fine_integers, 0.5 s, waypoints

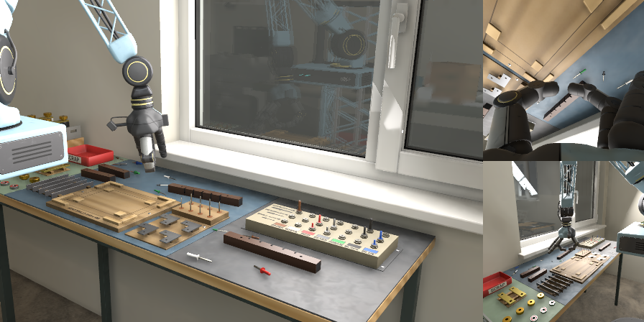R 551 15 89, 4 -11 -99, 77 64 -4, 14, tips 0 -20 158, 30 125 157, 0 17 161, -30 125 157. Camera -450 -945 509, 80 53 -27, 55 -83 2
55094,1488,8884,12949,27650,-1237,1384,0,-1972,15757,3034,12485,15690,0,1742,16059,-3035,12461,15695

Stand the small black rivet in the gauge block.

57066,2933,8415,10875,27245,436,1408,0,-1961,15760,3034,12515,15663,0,1719,16054,-3034,12455,15701
